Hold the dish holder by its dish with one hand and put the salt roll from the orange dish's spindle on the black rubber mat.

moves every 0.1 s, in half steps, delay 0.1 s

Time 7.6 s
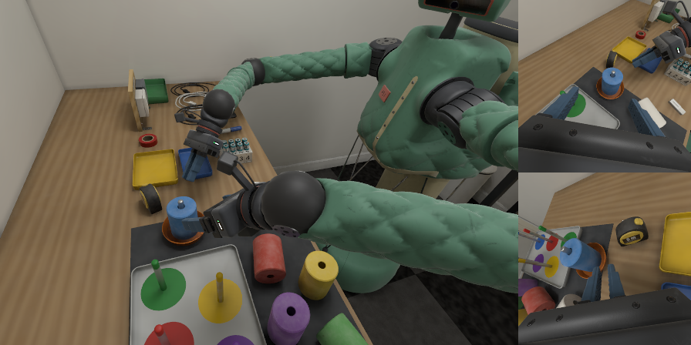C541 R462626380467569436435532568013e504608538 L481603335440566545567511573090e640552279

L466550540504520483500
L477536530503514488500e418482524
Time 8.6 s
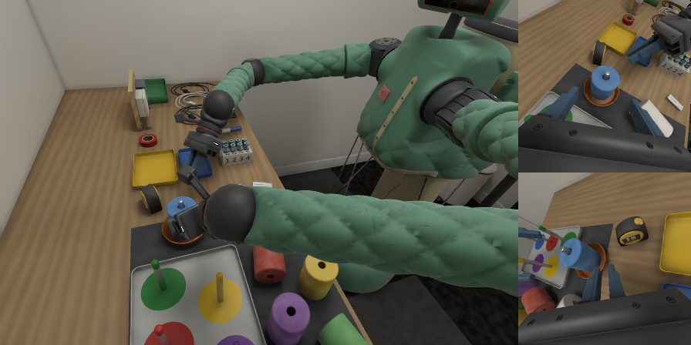C541 R461626380467569436435532569013e504608538 L473616344456571555578500562090e618546285

R475548454 L479534528e442482524
R473552450500500500500 L475536533
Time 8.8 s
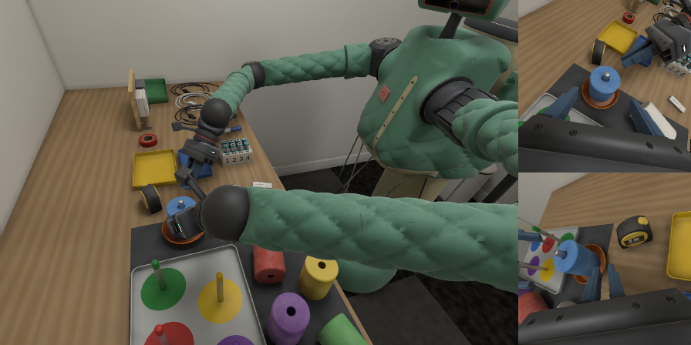C541 R459631375466569436435532569013e504609534 L471619346456571556578499562090e615545286

R480548456 L477536534
R484536465 L479534532e442504522
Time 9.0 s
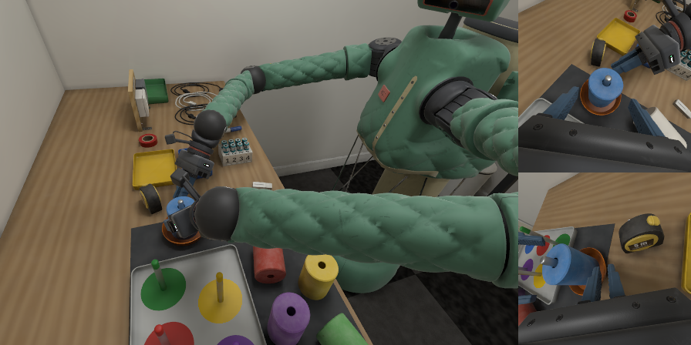C541 R456636370466570436435532569013e504612528 L469623349457571556578499562090e610543288

R490522477 L483530530e442496526
R493512487 L485524528e444502524
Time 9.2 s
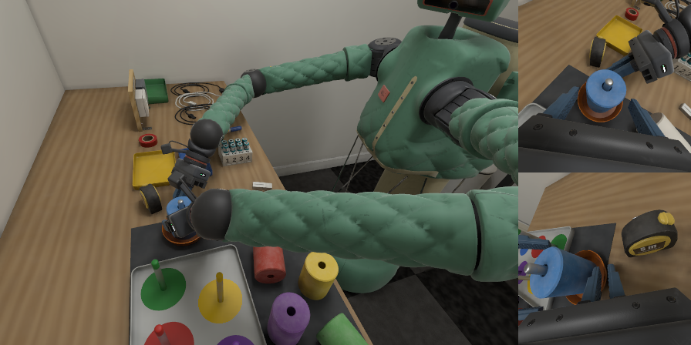C541 R454642365466570437435532569013e505614523 L465628353457571556578499562090e605543290

R497504494 L488518521
R500500496500500500487 L491514515
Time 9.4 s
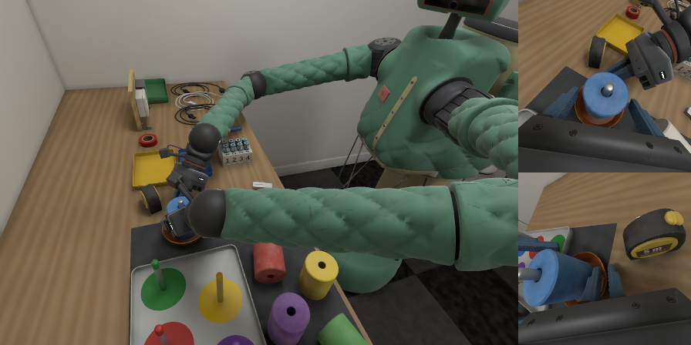C541 R453643364466569436435532569013e505615521 L464631355456571556578499562090e601541293

L497508508
R504496500 L499502506
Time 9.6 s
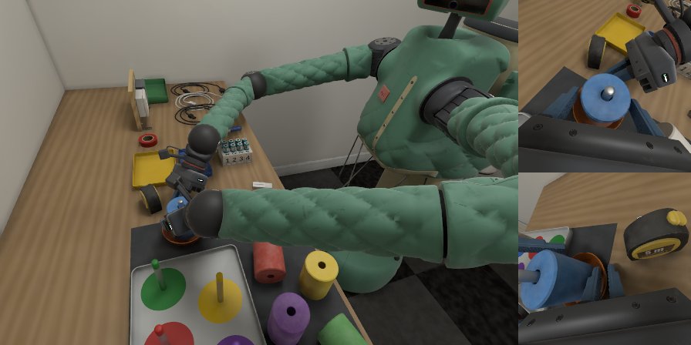C541 R453643363467570436435532569005e506615520 L463633356456571556578499562090e599541293

hold
L500496504
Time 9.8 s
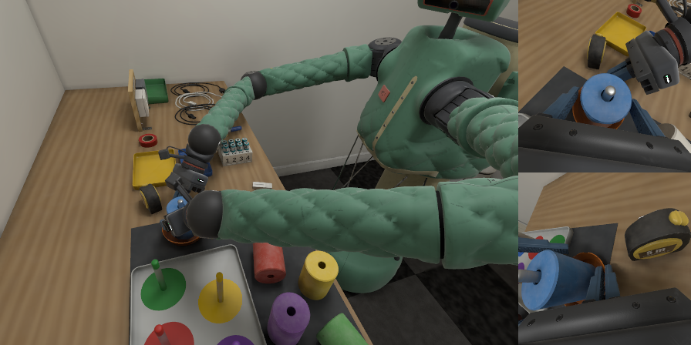C541 R453643363466570437435531569004e506615520 L462633357456571556578499562090e598542294

L500496502498500500460
L502496502498500500460
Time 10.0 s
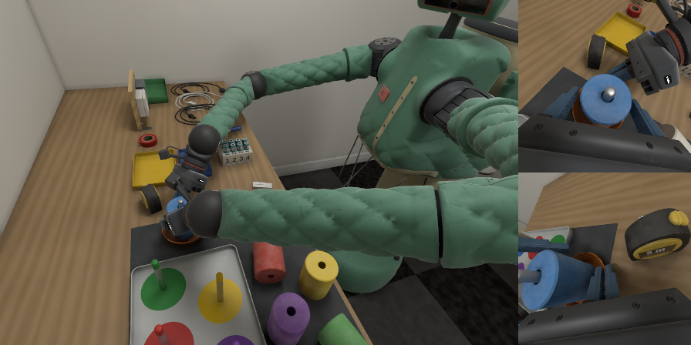C541 R453643363466570437435531569004e505615520 L462633357456571555578499562090e598542294

L502496502500500500460
L502496502500500500490
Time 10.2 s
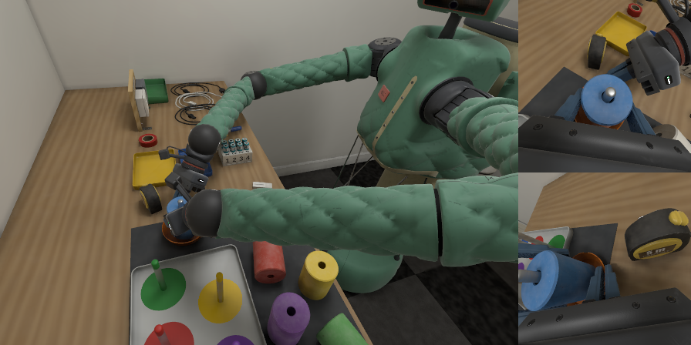C541 R453643363466570437435531569004e505615520 L462633357456571555578500562069e598541294

L502496504500500500490
L502496504500500500490
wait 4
L502486502
L502472502
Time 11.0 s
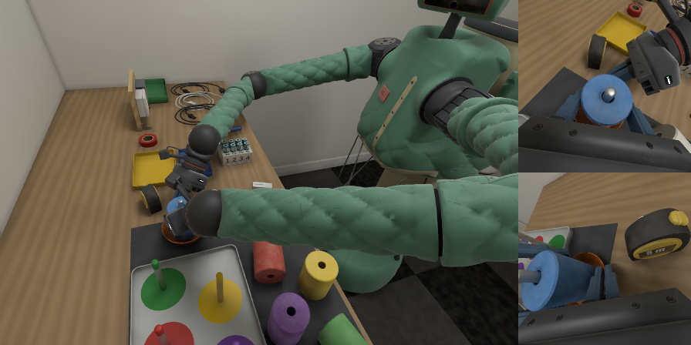C541 R453643363466570437435531569004e505614520 L462633357456571555578500562069e598541294

L502448502
L502428504
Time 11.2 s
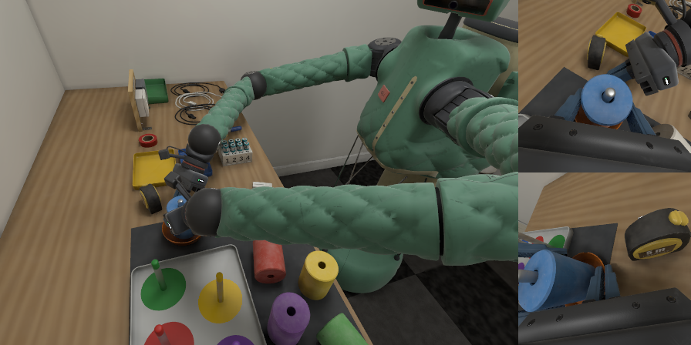C541 R453643363466570437435531569004e505615520 L462632357457571555578499562069e598540294

L502408502
L502400502
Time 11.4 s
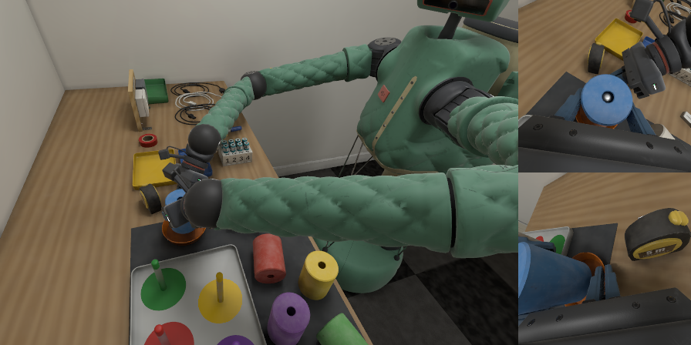C541 R453643363466570437435531569004e506615520 L462627357457571555578499562069e600537294

L502398502
L504400502
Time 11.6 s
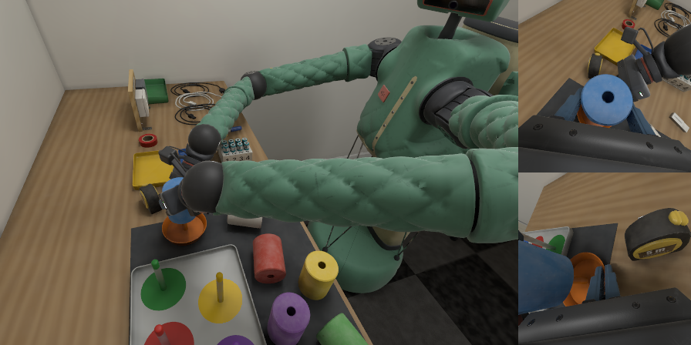C541 R453643363466570437435531569004e506615520 L462615357457571555578500562069e603532295

L520414504500498500500
L541432508500496500500
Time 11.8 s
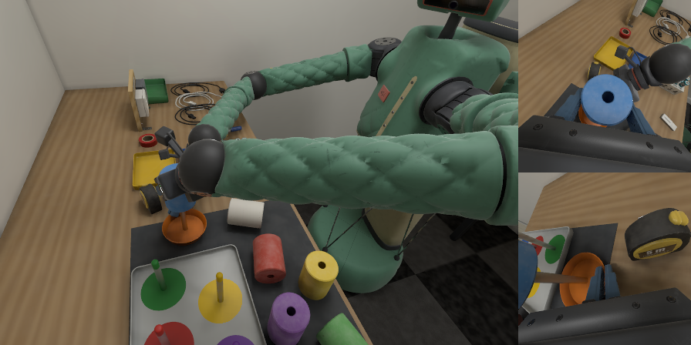C541 R453643363466570437435531569004e506615520 L462604357457571555578500562069e605528296

L567450509500492502500
L588462511500488502500
